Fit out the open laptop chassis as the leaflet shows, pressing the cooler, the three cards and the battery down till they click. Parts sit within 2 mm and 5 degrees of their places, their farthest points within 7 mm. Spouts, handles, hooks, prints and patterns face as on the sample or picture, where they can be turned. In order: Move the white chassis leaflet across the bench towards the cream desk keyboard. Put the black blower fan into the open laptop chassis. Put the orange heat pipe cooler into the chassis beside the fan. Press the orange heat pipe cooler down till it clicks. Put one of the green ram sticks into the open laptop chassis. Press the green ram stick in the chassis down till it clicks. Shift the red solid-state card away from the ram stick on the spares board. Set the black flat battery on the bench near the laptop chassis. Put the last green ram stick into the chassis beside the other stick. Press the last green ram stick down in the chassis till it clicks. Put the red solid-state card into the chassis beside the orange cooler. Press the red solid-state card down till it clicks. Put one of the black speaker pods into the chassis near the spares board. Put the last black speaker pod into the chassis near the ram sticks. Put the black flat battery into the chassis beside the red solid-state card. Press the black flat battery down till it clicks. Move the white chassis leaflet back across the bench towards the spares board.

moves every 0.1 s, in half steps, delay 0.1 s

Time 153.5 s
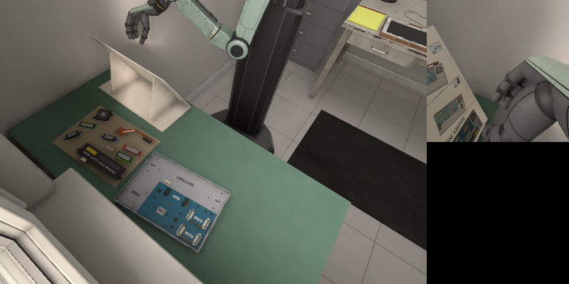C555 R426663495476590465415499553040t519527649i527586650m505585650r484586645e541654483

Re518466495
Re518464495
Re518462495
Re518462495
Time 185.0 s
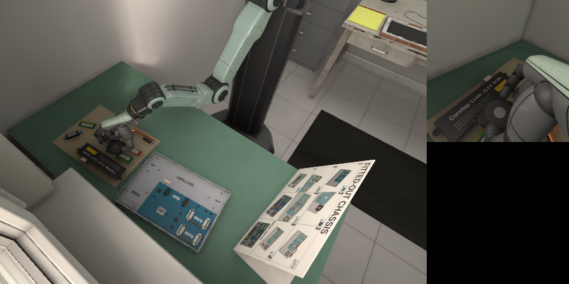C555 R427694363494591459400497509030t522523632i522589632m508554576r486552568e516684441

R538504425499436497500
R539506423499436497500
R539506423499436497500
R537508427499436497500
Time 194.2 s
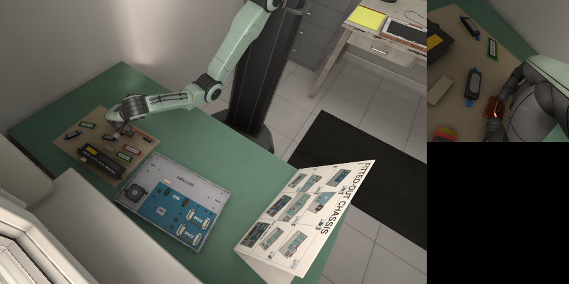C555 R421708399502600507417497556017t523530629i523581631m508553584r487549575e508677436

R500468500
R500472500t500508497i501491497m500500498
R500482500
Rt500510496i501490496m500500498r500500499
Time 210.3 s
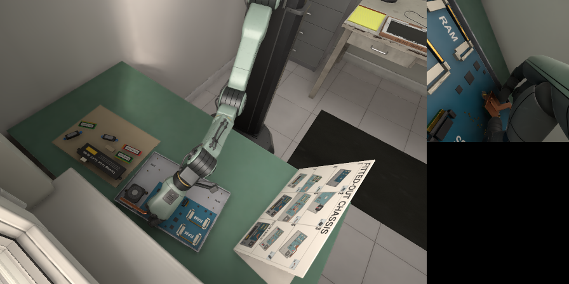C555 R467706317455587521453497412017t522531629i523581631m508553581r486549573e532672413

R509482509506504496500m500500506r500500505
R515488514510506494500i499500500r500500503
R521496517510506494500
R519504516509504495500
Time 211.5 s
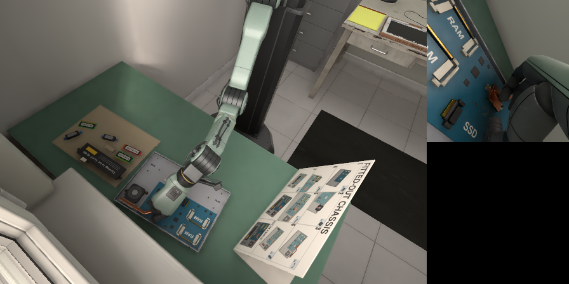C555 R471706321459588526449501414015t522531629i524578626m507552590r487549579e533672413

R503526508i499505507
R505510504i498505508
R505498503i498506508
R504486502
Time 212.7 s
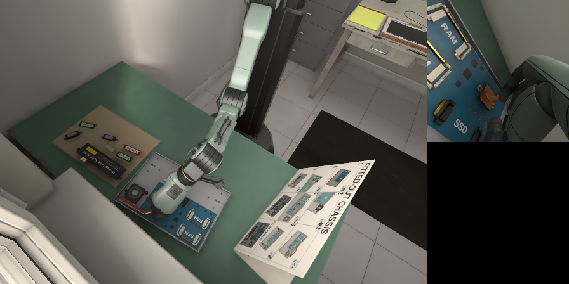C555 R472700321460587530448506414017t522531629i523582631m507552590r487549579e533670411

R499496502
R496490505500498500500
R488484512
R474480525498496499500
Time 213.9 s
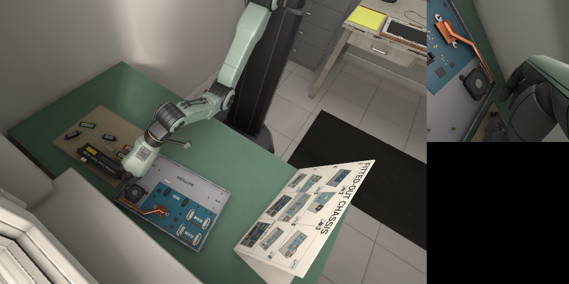C555 R443692349458588521459502409017t522531629i523582631m507552590r487549579e519678428

R426498571498494499500
R426500571498492499500
R424500570498492499500
R424500570498492499500
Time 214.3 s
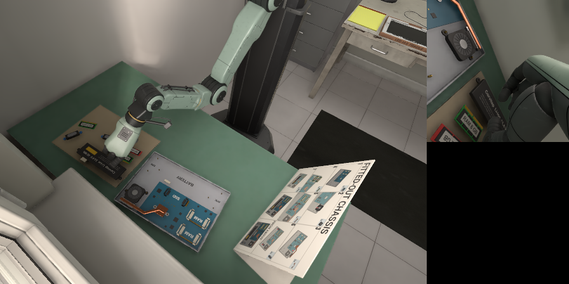C555 R426692365458589517465501406017t522531629i523582631m507552590r487549579e511680437

R425502568498494499500
R427504569498494499500
R427504569498492499500
R426506571496492498500
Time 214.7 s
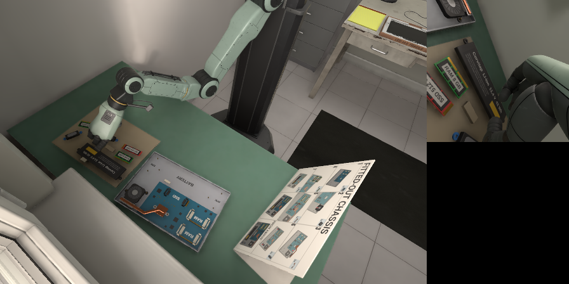C555 R409693380458590513470500405017t522531629i523582631m507552590r487549579e502678445

R426508571496494500500
R426510571497494501500
R430514566498492499500
R435518562498492499500
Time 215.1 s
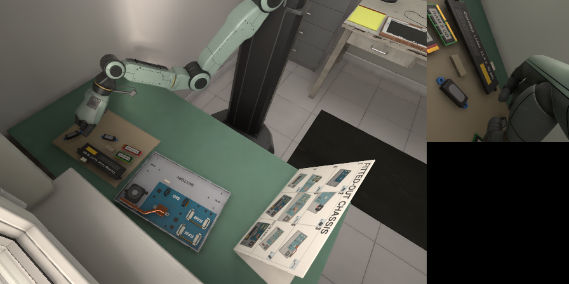C555 R392695395458590508476498403017t522531629i523582631m507552590r487549579e493674453

R446524552498494499500
R460528536
R478526523498498499500
R491518509
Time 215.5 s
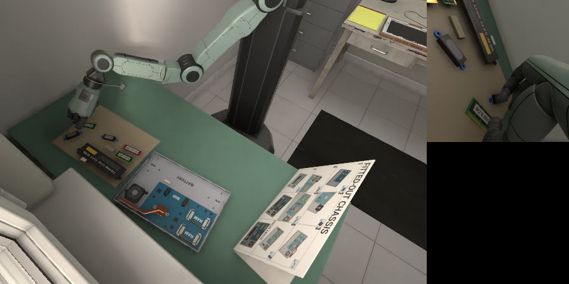C555 R383701404459591506479497402017t522531629i523582631m507552590r487549579e487671457

R496510503
hold
hold
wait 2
R503508499
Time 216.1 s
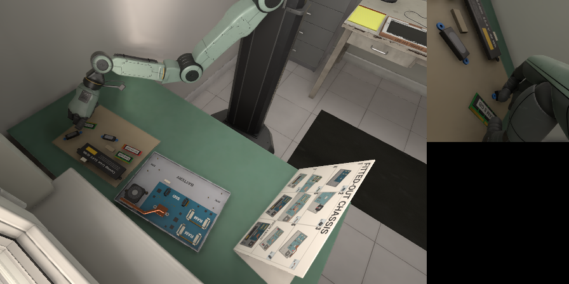C555 R383703404458591505479496402017t522531629i523582631m507552590r487549579e487671458

R503516499
R502522501502500501500
R502524501
R500522500
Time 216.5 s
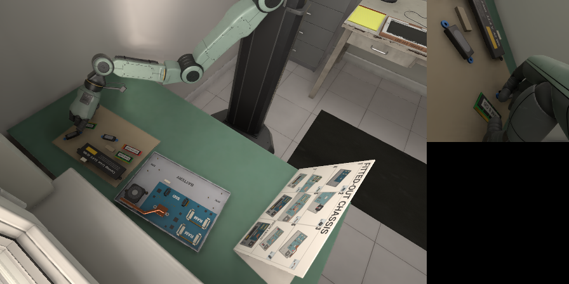C555 R383706404458591506479497402017t522531629i523582631m507552590r487549579e489672458

R500514500
hold
R502504501
hold
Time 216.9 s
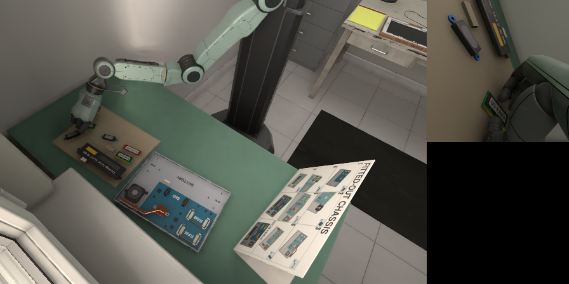C555 R383709404458591506479497402017t522531629i523581631m507552590r487549579e489672458

hold
Rt500502500i501496500
Rt500503500i501495500
Rt500503500i501495500
Rt500503500i500495500
Rt500501500i500498500
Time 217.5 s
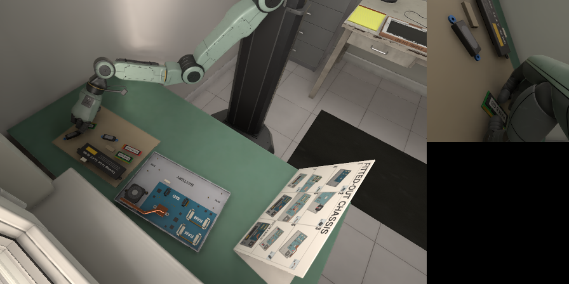C555 R383708404458591506479497402012t522534629i523577631m507552590r487549579e489672458

R500504500500500500500t500500499i500498499m500500499
Rt501502498i501496498m501500497r500500497
Rt501505498i501495498m501500496
R500500500m500500496r500500496
R500494500i501493498m500500496r500500497
R500484500i501494498m500500496r500500497
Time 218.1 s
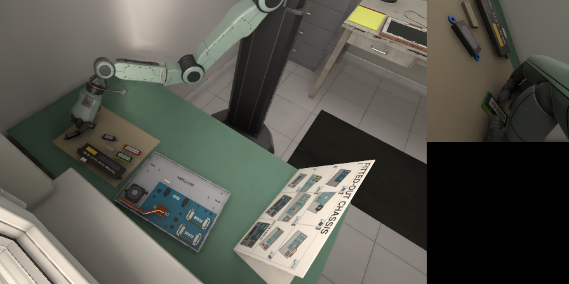C555 R383708404458591506479497402011t523534629i524577631m508552585r487549575e489672458

R500476500t500502499i501496498m500500496r500500497
R500474500m500500496r500501497
R500480500m500501498
R500486500r500501499
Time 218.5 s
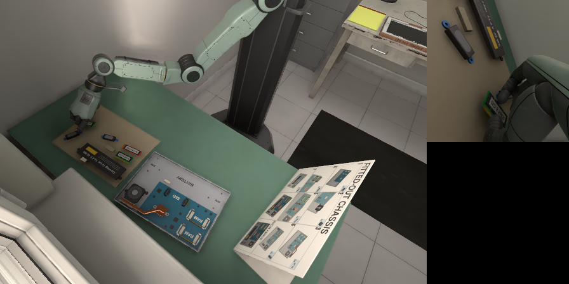C555 R383704404458590506479497402012t523534629i524577631m508552580r487549571e488672458

Rm500500501
hold
hold
R502490501500494500500
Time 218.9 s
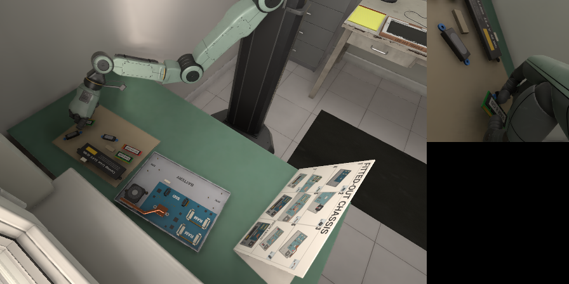C555 R383703404458591506479497402012t523534629i524577631m508553580r487550571e488671458

R509482504500488500500
R531488515501480503500
R550502522501470503500
R541518517501468503500t499502499r500500501
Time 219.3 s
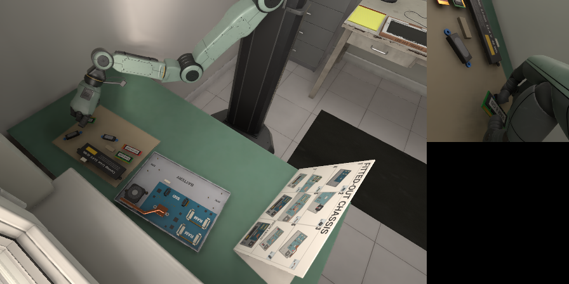C555 R388700406456590501492497400012t523534629i524577631m508553580r487550571e490674461

R520532510502472501500r500501500
R508534502501482498500m500501499
R500522500500490500500
R500512500m500500501r500499500
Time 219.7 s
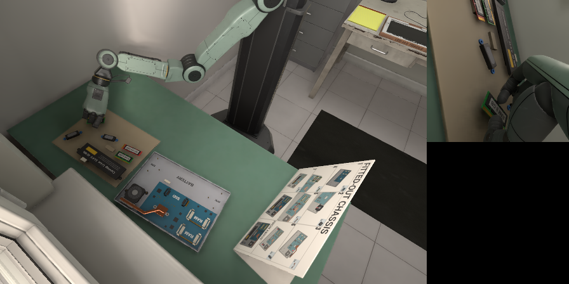C555 R392706407456589494509498400012t522534629i524577631m508553580r487551571e490675463

R502508501
R502508501i500497499
R500506500
hold
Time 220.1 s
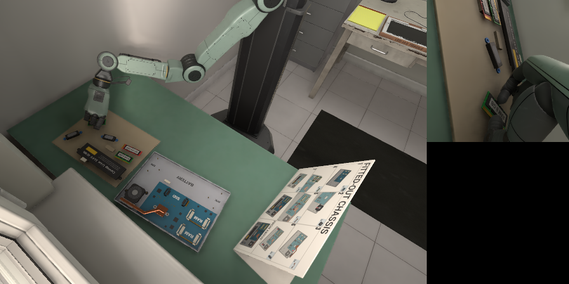C555 R392708408456589493511498401012t522534629i524577631m508553581r487550571e490675463

hold
hold
Rt500501499i500498499
Rt500499500i500499500
Ri500501500
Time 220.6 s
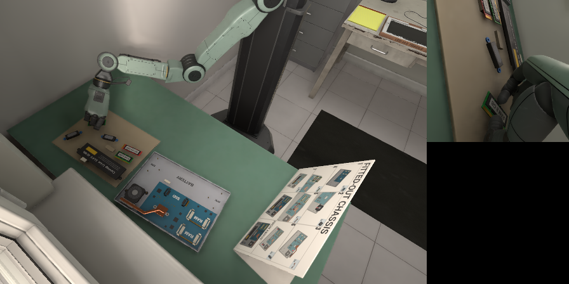C555 R392708407456589493510498401012t522534629i523577631m508553581r487550571e490675463

Rt500499500
Rt500498500i499504500m500500502r500500502
Rt500498500i499504500m500500505r500499505
Rm500500506r500499506
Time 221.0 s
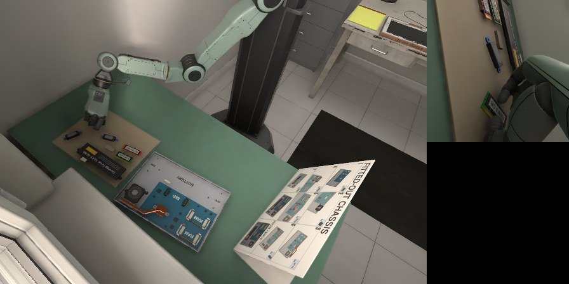C555 R392708408456589493510498401015t522532629i523580631m508553582r487550572e490675463

Rm500500505r500499505
R500496500m500500503r500500503
R500486500m500500502r500500502
R500478500
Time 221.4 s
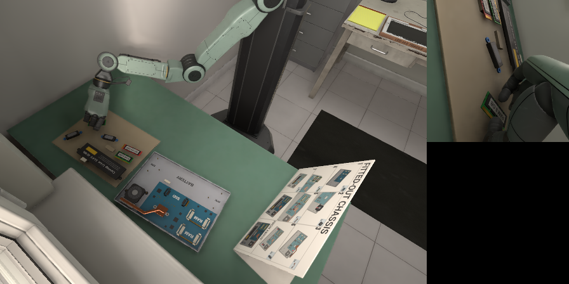C555 R392707408456589493510498401017t522531629i523582631m508553588r487549578e490675463

R500474500r500500501
R500478500
R500484500
R500492500
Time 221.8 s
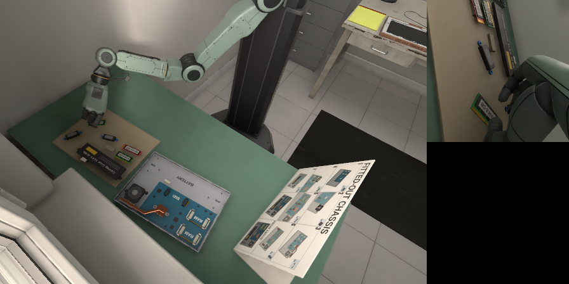C555 R392702408456589493510498401017t522531629i523582631m508553589r487549579e489674462

R500496500
hold
hold
hold
R500500500499504497500
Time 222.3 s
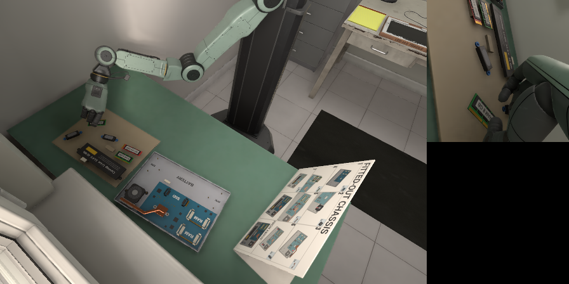C555 R392702408456589493510498401017t522531629i523582631m508553589r487549580e489674462

R500500500500512496500
R500498500501524494500
R500498500500534491500
R501496498499544488500
